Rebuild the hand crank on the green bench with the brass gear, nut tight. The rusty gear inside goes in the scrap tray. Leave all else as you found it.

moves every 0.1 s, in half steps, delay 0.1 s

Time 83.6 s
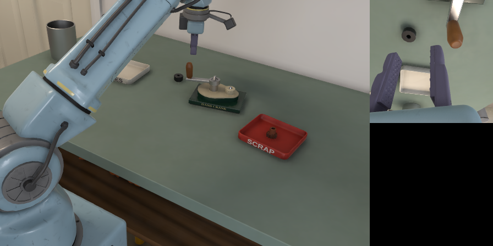C534 R511605494500600500502500400036e500534416

R473578531500482500500
R486582515500492500500
R497566505
R500538500
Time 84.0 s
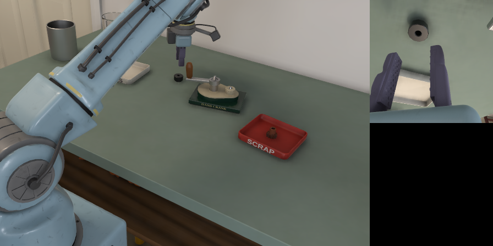C534 R504620501500600499517499401036e500544425

R500514500
hold
hold
hold
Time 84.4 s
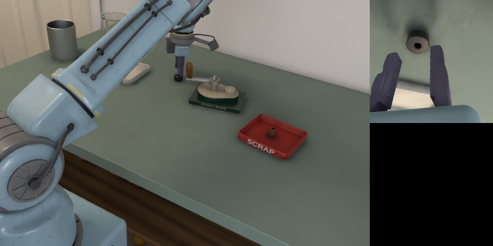C534 R504625502500600500517500401036e501547426

R500514500
R500528500
R500534502
R498528502500500500493
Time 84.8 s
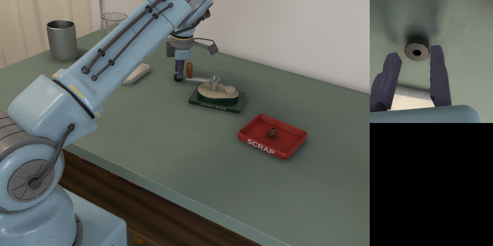C534 R504629502500600500517500401036e501548426

R498516502
R499504504
hold
hold
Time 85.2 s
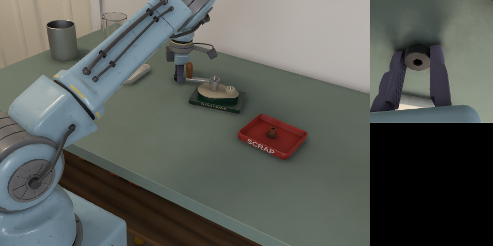C534 R504632502500600500517500401029e501551428

R500500500500500500471
hold
hold
hold
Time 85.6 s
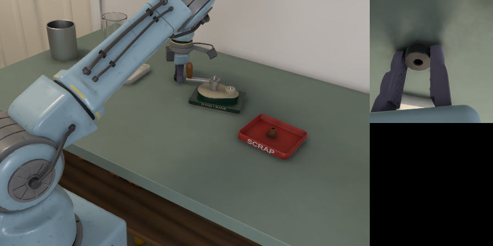C534 R504632502500600500517500401028e501551428

hold
hold
R502478498
R505454495500496500500
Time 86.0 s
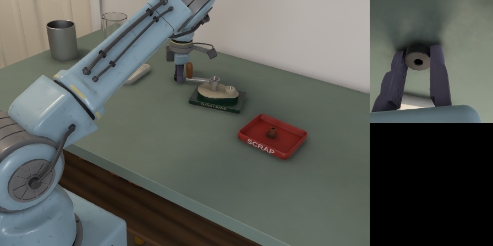C534 R504632502500600500517500401027e501551428

R519436482500484500500
R535436469500474500500
R544450460500468500500e526472455
R543468458500464500500
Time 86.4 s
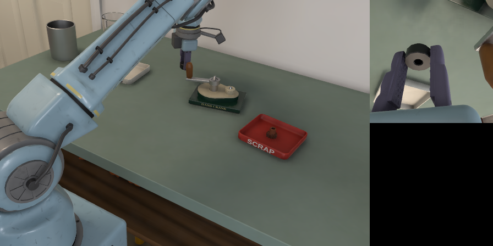C534 R509618497501600500531500405027e502543422

R547476457500462500500
R545478457500462502500
R545480457500462500500
R547480457500462500500
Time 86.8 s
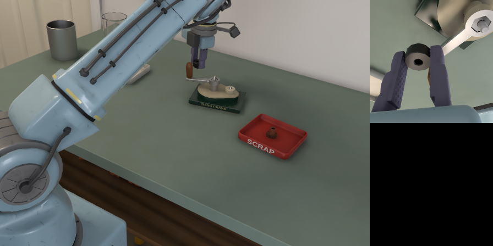C534 R519613488500600500557500418027e508539412

R545480457498464500500
R542482460498466500500
R531492470500474500500e523502469
R521504482500484500500e524512477
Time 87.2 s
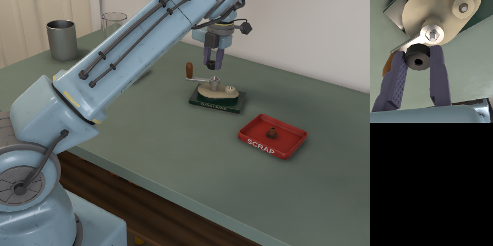C534 R529609479500600500577500436027e512536404

R511508492500492500500e516510489
hold
hold
hold
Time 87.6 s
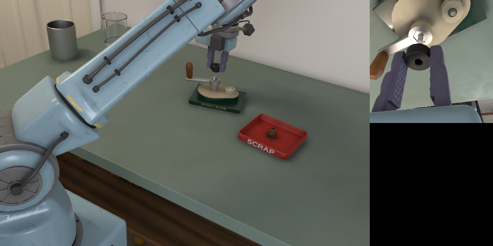C534 R530610477500600500580500440027e516537400

hold
hold
R500502500
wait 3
R500510500
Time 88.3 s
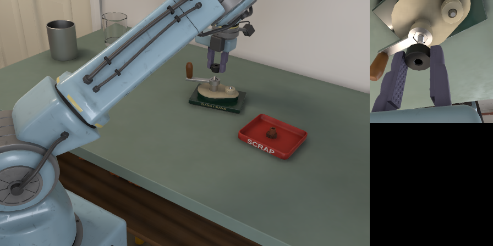C534 R530610477500600500580500440027e516538400

R502518502
R502522502
R500518500
R498516500
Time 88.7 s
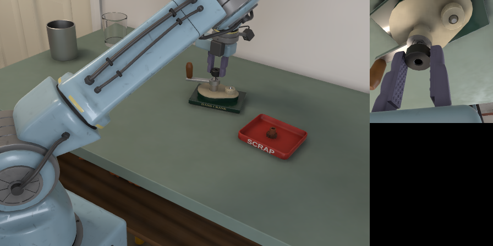C534 R531614477500600500580500440027e517539401

R500516500500504500500
R500514498500524500500
R497504496500546500500
R493504495500570500500e472472511
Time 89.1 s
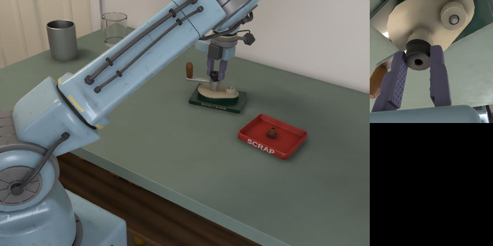C534 R530616477500600500572500430027e517540401

R491504496500590500500e447454524
R491504496500598500500e453462521
R491504497500600500500e468476514
R490504500500604500500
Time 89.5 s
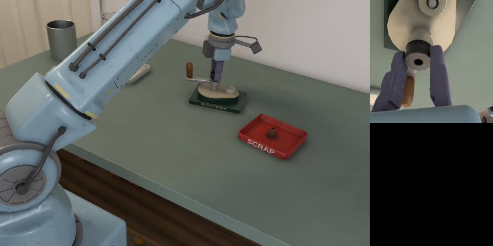C534 R528616476500600500513500401027e509532405

R491504504500604500500
R491504506500604500500
R491504508500606500500
R494504509500608500500
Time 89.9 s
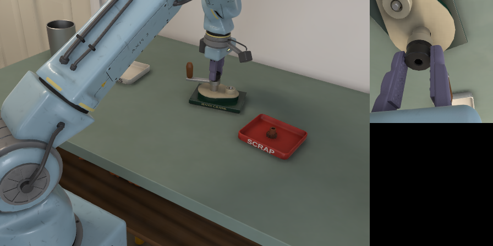C534 R526616476500600500439500421027e503529408

R496504511500610500500
R498504513500610500500
R500504512500610500500
R502504514500614500500
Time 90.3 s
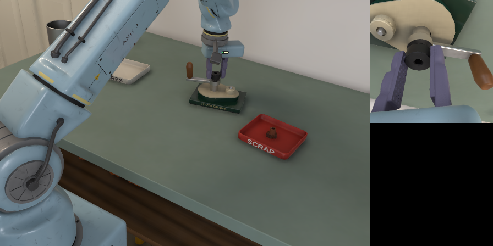C534 R524616479500600500400500491027e496527413

R506504513500614500500e480506524
R508504511500614500500e482506524
R510504508500612500500e480506524
R512504508500614500500
